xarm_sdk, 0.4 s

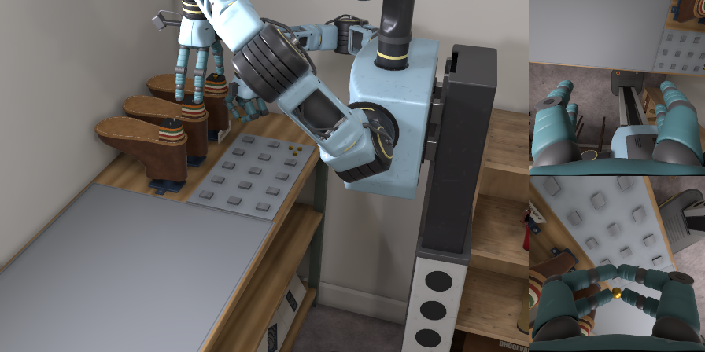R 432 -276 180, 0 0 -100, -83 55 0, 0, tips 19 -7 109, 19 8 108, -19 13 110, -19 -13 109. L 404 138 485, 0 0 -100, 0 -100 0, 112, tips 19 66 131, 19 -66 131, -19 -66 131, -19 66 131. Base. Camera -43 1357 1088, 21 -82 -54, -97 -26 2
right.set_servo_cartesian([432.3, -275.6, 179.8, -179.8, 0.0, -123.7])
right.set_gripper_position(0)
right.move_thumb(18.7, -7.4, 108.7)
right.move_index(18.6, 7.9, 108.4)
right.move_middle(-18.6, 12.7, 109.5)
right.move_ring(-18.6, -13.2, 109.3)
left.set_servo_cartesian([403.6, 138.4, 484.6, -179.9, 0.1, 0.0])
left.set_gripper_position(850)
left.move_thumb(18.6, 66.1, 131.0)
left.move_index(18.6, -66.1, 131.0)
left.move_middle(-18.6, -66.1, 131.0)
left.move_ring(-18.6, 66.1, 131.0)
base.move(0.0, 0.0, 0.0)

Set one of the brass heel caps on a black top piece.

right.set_servo_cartesian([521.4, -214.5, 207.1, -179.8, -0.1, -124.3])
right.move_thumb(18.7, -7.6, 108.4)
right.move_index(18.6, 7.7, 108.1)
right.move_middle(-18.6, 11.1, 108.8)
right.move_ring(-18.6, -11.8, 108.9)
left.set_servo_cartesian([403.7, 138.8, 484.4, -179.9, 0.1, 0.0])
base.move(0.0, 0.2, 0.0)
